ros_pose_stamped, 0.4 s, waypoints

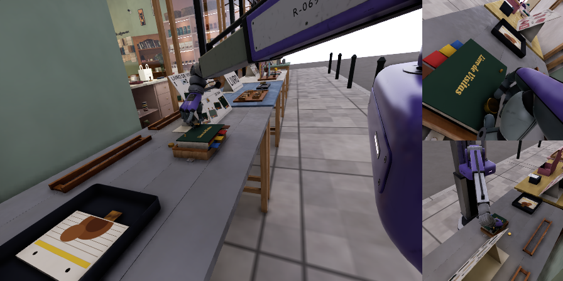R 673 -247 863, 0 0 -100, -15 99 0, 15, tips 17 24 104, 17 71 106, 6 36 87, -9 31 79, -18 32 70. Base. Camera 176 306 1107, 57 -73 -39, -81 -57 -12
pose: {position: {x: 0.6729, y: -0.2471, z: 0.8633}, orientation: {x: -0.075, y: 0.997, z: -0.001, w: 0.000}}
gripper: {position: 0.0147}
thumb: {thumb_x: 0.0168, thumb_y: 0.0240, thumb_z: 0.1045}
index: {index_x: 0.0170, index_y: 0.0714, index_z: 0.1056}
middle: {middle_x: 0.0063, middle_y: 0.0359, middle_z: 0.0865}
ring: {ring_x: -0.0089, ring_y: 0.0314, ring_z: 0.0786}
little: {little_x: -0.0182, little_y: 0.0325, little_z: 0.0702}
base: {forward: 0.0000, left: 0.0000, turn_left: 0.000}

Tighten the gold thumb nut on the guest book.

pose: {position: {x: 0.6730, y: -0.2464, z: 0.8614}, orientation: {x: -0.068, y: 0.998, z: 0.000, w: -0.001}}
gripper: {position: 0.0077}
thumb: {thumb_x: 0.0178, thumb_y: 0.0290, thumb_z: 0.1035}
index: {index_x: 0.0180, index_y: 0.0662, index_z: 0.1046}
middle: {middle_x: 0.0062, middle_y: 0.0361, middle_z: 0.0868}
ring: {ring_x: -0.0091, ring_y: 0.0315, ring_z: 0.0776}
little: {little_x: -0.0179, little_y: 0.0323, little_z: 0.0703}
